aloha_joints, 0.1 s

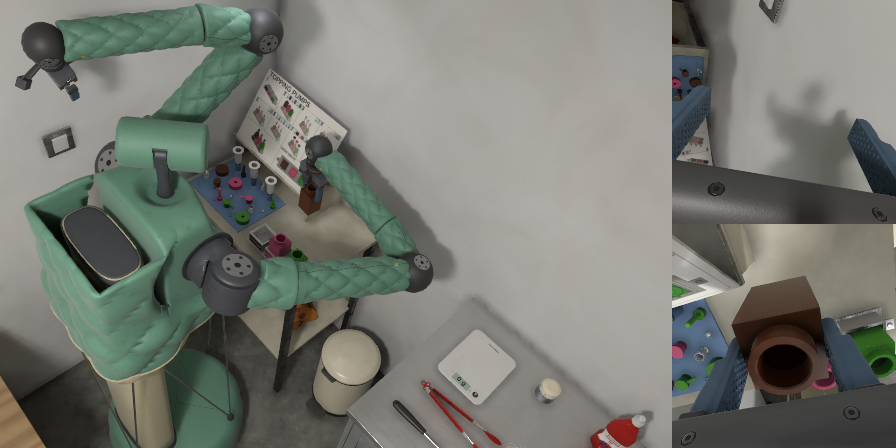R joints 76 29 -79 118 -100 99 -89, 621 15 236, 1 0 -100, -6 -100 0, 56. L joints 134 -14 9 137 -149 -96 -158, 8 362 749, 23 51 -83, -12 86 50, 110. Torso joints 757. Base. Camera -418 -879 1713, 52 38 -76, 72 -68 15
[2.333, -0.241, 0.161, 2.391, -2.593, -1.668, -2.764, 1.00, 1.332, 0.511, -1.385, 2.060, -1.739, 1.725, -1.562, 0.51, 0.757, 0.000, 0.000, 0.000]

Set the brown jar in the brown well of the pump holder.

[2.334, -0.241, 0.161, 2.391, -2.594, -1.668, -2.764, 1.00, 1.327, 0.467, -1.395, 2.140, -1.728, 1.746, -1.461, 0.46, 0.757, 0.000, 0.000, 0.000]
